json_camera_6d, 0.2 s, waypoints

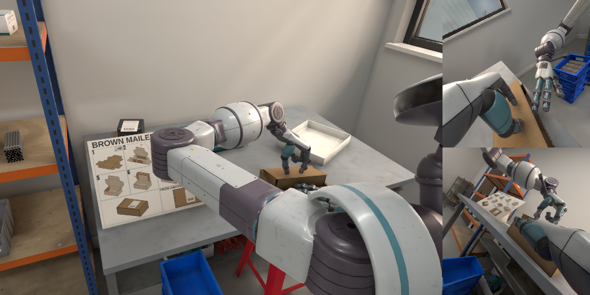R 365 258 1199, -57 54 62, -69 -72 -1, 34, tips 73 128 92, 38 177 119, 7 187 128. L 284 85 1211, -2 93 38, -97 7 -22, 21, tips 21 -29 153, 22 -87 154, 9 -54 92. Base. Camera 800, 6 -86 -51
{"right": {"position": [0.365, 0.258, 1.199], "rotation": [-0.444, 0.434, -0.784, -0.691, -0.723, -0.009], "gripper": 0.034, "thumb": [0.073, 0.128, 0.092], "index": [0.038, 0.177, 0.119], "middle": [0.007, 0.187, 0.128]}, "left": {"position": [0.284, 0.085, 1.211], "rotation": [0.231, 0.372, -0.899, -0.973, 0.066, -0.223], "gripper": 0.021, "thumb": [0.021, -0.029, 0.153], "index": [0.022, -0.087, 0.154], "middle": [0.009, -0.054, 0.092]}, "base": [0.000, 0.000, 0.000]}

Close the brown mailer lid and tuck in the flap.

{"right": {"position": [0.371, 0.259, 1.192], "rotation": [-0.450, 0.426, -0.785, -0.686, -0.727, -0.001], "gripper": 0.036, "thumb": [0.073, 0.128, 0.092], "index": [0.038, 0.177, 0.119], "middle": [0.004, 0.192, 0.123]}, "left": {"position": [0.283, 0.091, 1.214], "rotation": [0.223, 0.377, -0.899, -0.975, 0.062, -0.215], "gripper": 0.027, "thumb": [0.021, -0.026, 0.154], "index": [0.022, -0.092, 0.155], "middle": [0.008, -0.054, 0.092]}, "base": [0.000, 0.000, 0.000]}
